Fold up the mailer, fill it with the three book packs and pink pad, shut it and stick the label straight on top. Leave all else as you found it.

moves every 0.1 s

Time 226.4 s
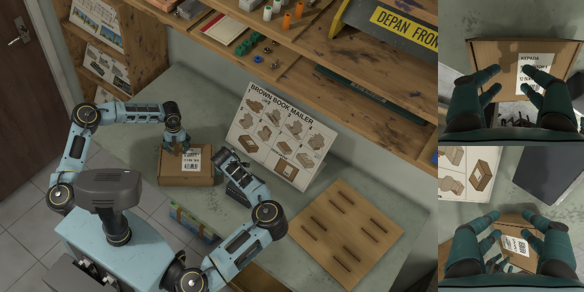C554 R522844473509587549483550415034t518475631i519525631m481525631r481475631e548775379 L474853496506600500600494502034t518525631i519475631m481475631r481525631e402776467

R549501493491508501500 L543505496501501507500
R534502495 L531511496
R518501497497503500500 L517518497
L505521498
R500499499 L499520499
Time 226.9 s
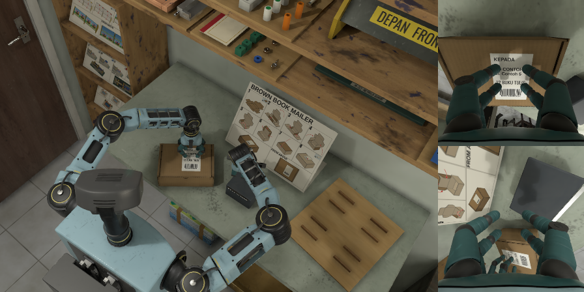C554 R536845472511591541477542412034t518475631i519525631m481525631r481475631e549777377 L486858495499600500600501501034t518525631i519475631m481475631r481525631e418782465

L498515499
L499509499
L499506497
L499505495
L499505489
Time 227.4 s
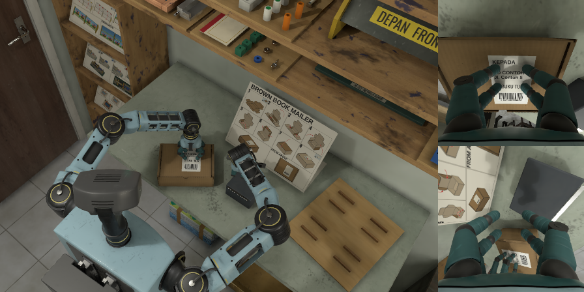C554 R536845472511591541477542412034t518475631i519525631m481525631r481475631e549777377 L486861495500600501600500501034t519525631i519475631m481475631r481525631e419783465

L499505483
L498505477
L498505475i500499501m500499500e498494500
L498504476
L498504478t500500501i500498501
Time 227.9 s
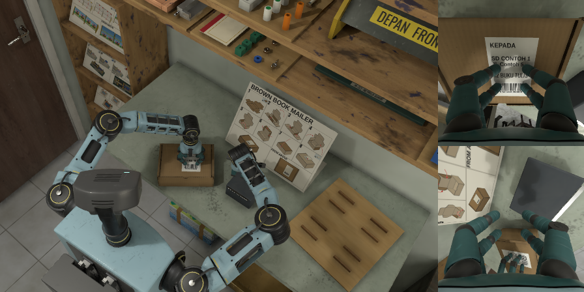C554 R536845472511591541477542412034t518475631i519525631m481525631r481475631e549777377 L486862488500600502600500501032t519525631i519476631m481475631r481525631e417780465

L498504484m500499500
L498504490
Li500497501
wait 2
Lt499501500
Lt499502500
R499499500
Li500496501
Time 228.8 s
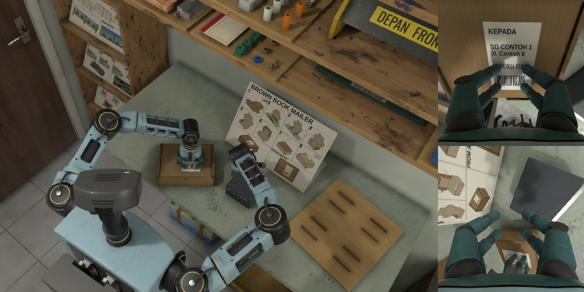C554 R536845472511591541477542412034t518475631i519525631m481525631r481475631e549777377 L486862484500600502600500501032t518525631i519476631m481475631r481525631e416779465

hold
hold
R500498492500502500500t500494500i500506500m500506500r500493500e501495497 L499490497t500508501i500489501m500494500r500506500
R501497485500504500500t500482500i500518500m500518500r500482500 L496478496t499523500i500474500m500482500r500521499
R501495479500505500500t500473500i500527500m500527500r500473500 L482470494499502500500t500533498i500467498m500473500r500529499
R501494476500506500500 L464471488499504500500t500520499i500479499r500522500
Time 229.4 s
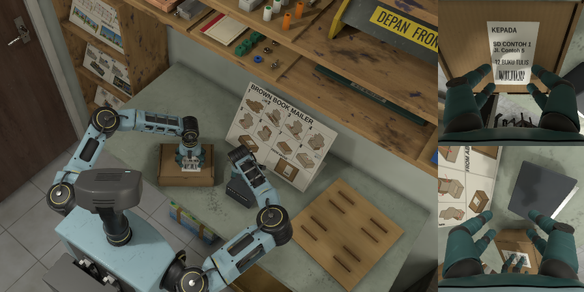C554 R536844469512591541474542413066t518458632i519540632m481540631r481460631e551775375 L485857483500600501600500500075t518546631i519455632m481460632r481542631e414776465

R501494476500506500500r500487500 L447477484499507500500t501507500i500492500
R500494477500506500500 L437481481499508500500r500504500
R501495478499506500500 L431484479499509501500i500501500m500498500
R501495477499506500500 L430485478499510501500
R502495477499506500500 L429485478499510501500
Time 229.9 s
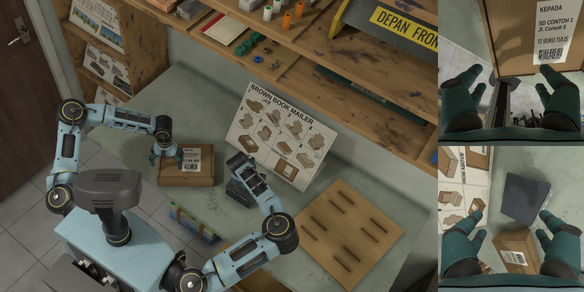C554 R537842459516590539467543416089t518447631i519553631m481553631r481447631e554772368 L460848476501600501599499489090t519553631i519447631m481447631r481553631e387769466

R502495476500506500500 L429485477499510501500
R502495476500506500500 L429485477499510501500e426518478
R502495478500506500500 L433486478499509502500e430526474
R501496484 L452490484500506502500
hold
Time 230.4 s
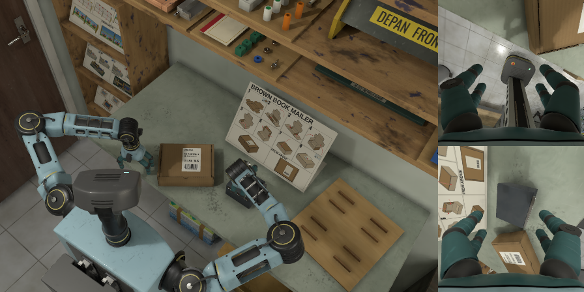C554 R538840450519590538460543419090t518447631i519553631m481553631r481447631e557770361 L433842467501600501597499476090t519553631i519447631m481447631r481553631e358776456

hold
hold
hold
hold
hold
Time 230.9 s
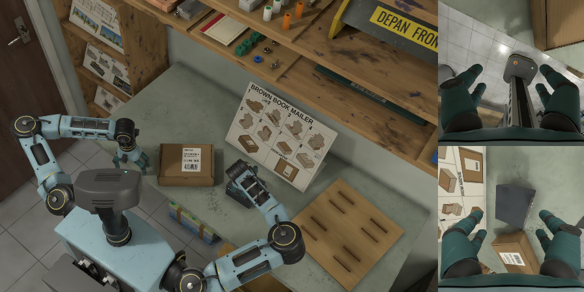C554 R538840450519591538459542419090t518447631i519553631m481553631r481447631e557770360 L431842467500600500597500475090t519553631i519447631m481447631r481553631e356777455

L499499498
R500499498 L499499498
R500499498 L499499498
hold
hold
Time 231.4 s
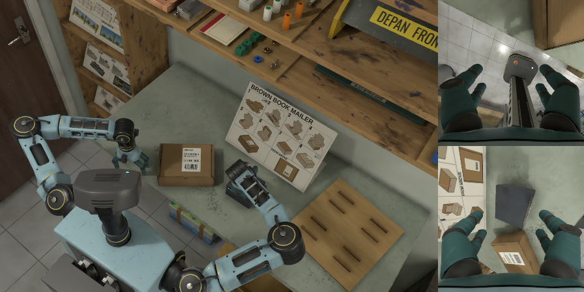C554 R538839450519591538459543419090t518447631i519553631m481553631r481447631e557770360 L431842466500600500597500476090t519553631i519447631m481447631r481553631e356777455

hold
hold
hold
hold
hold
